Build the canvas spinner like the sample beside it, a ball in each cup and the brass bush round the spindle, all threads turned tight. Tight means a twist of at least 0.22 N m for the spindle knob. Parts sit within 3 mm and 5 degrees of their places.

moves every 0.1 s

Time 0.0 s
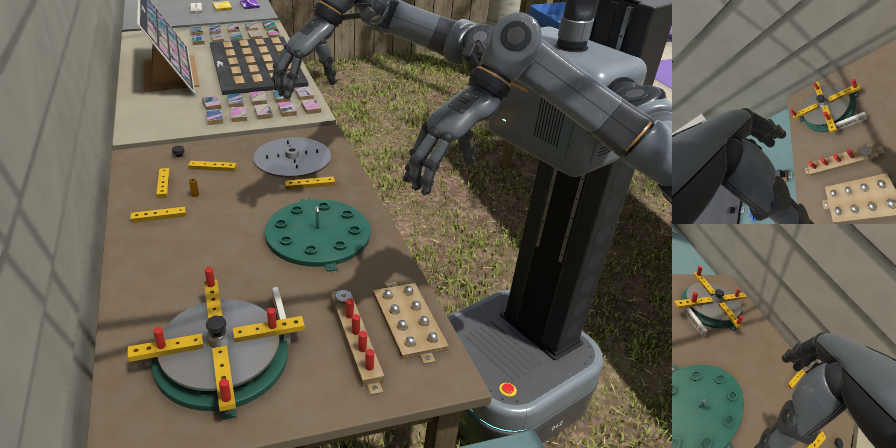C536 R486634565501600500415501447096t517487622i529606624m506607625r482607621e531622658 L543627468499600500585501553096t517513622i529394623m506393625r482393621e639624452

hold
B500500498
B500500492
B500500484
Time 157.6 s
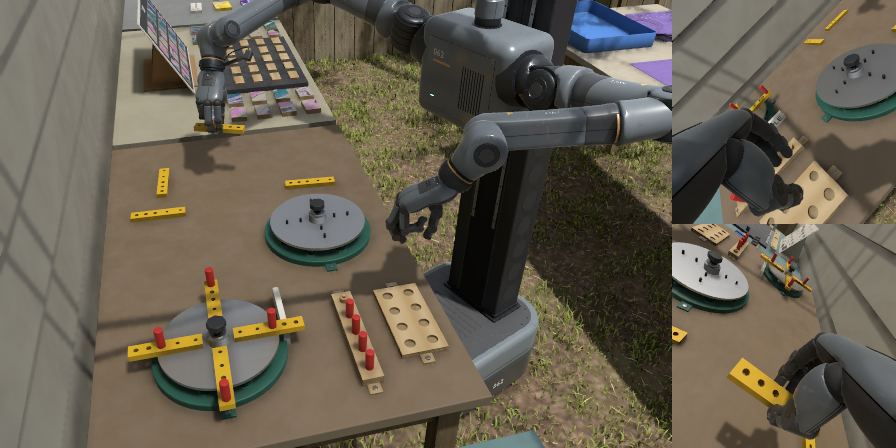C536 R425683616500600500491500400021t517526623i525563625m506563624r487541559e492612691 L538676490500600500600500501033t517478624i526428625m506429625r487460566e651620501

R549499465500495500500
R550501464500495500500i499490497r500501499
R550500464500494500500
R550500464500493500500e498495495
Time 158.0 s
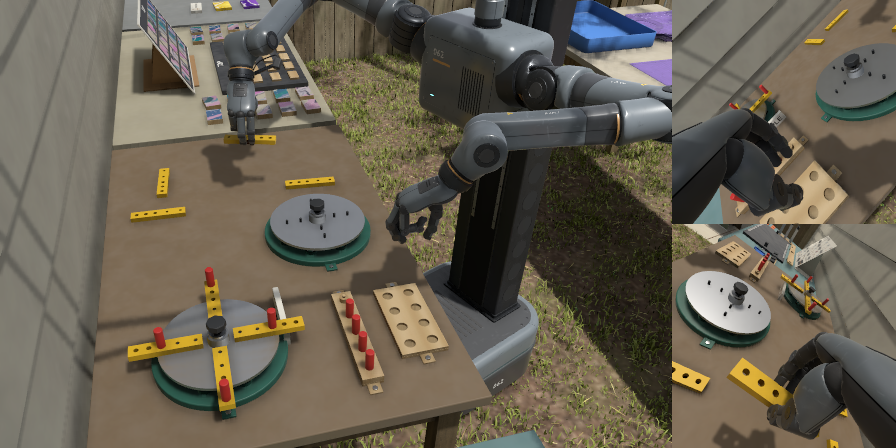C536 R449682598499600500501500400021t517526623i525563625m506563624r487542557e494611693 L538676490500600500600500501033t517478624i526428625m506429625r487460566e651620501

R550501465500493500500e496494491
R550501465500493499500
R549500465500493499500
R549500465499493500500
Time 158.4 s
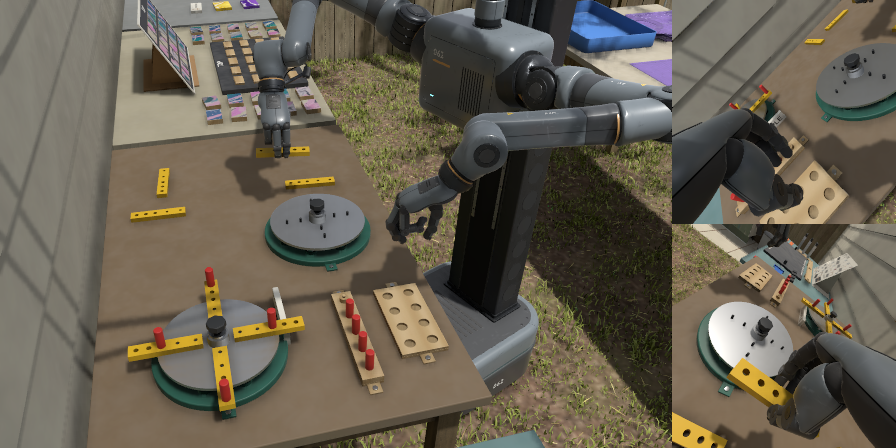C536 R471682582500600501511501401021t517526623i525563625m506563624r487542557e491609688 L538676490500600500600500501033t517478624i526428625m506429625r487460566e651620501

R550500465499493500500
R550500465500493500500e487496472
R549500464500494500500e487494467
R549501464499496500500
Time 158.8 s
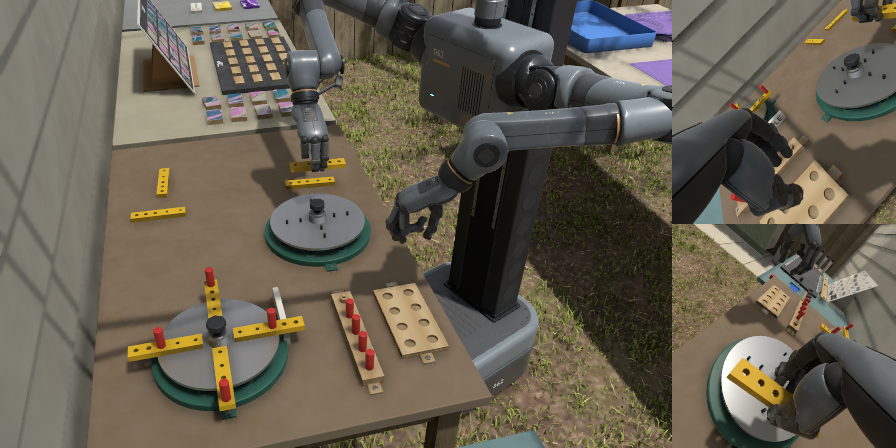C536 R493683565500600501521501402021t517526623i525563625m506563624r487542557e485607676 L538676490500600500600500501033t517478624i526428625m506429625r487460566e651619501

R550501465499497500500
R548503467500497500500
R538519473
R526535480
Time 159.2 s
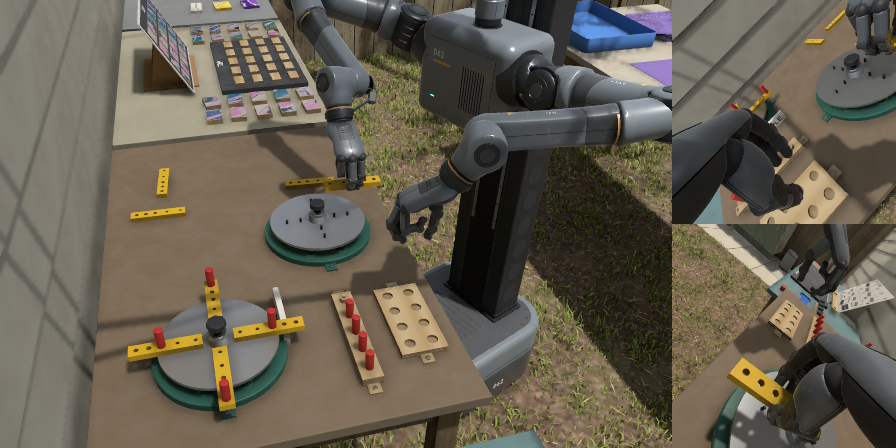C536 R512688552499600501525501403021t517526623i525563625m506563624r487542557e480609658 L538676490500600500600500501033t517478624i526428625m506429625r487460566e651619501

R512537490e492524482
R502529498e495519494
R499517502e498511498
hold
